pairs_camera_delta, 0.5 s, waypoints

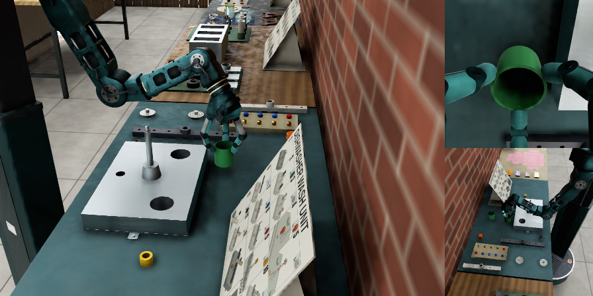R 5 -9 1275, 1 87 49, -81 -28 52, 50, tips 0 -33 152, 29 17 152, -29 17 152. Base. Camera 1504, 0 -87 -49

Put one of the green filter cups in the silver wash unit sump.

position x=-83 y=-61 z=-22 rotation rx=+0.0 ry=-0.1 rz=+0.1 grip=-15 thumb thumb_x=+0 thumb_y=+14 thumb_z=-5 index index_x=-17 index_y=-10 index_z=-6 middle middle_x=+17 middle_y=-9 middle_z=-6 | base forward=+0 left=+0 turn_left=+0.0
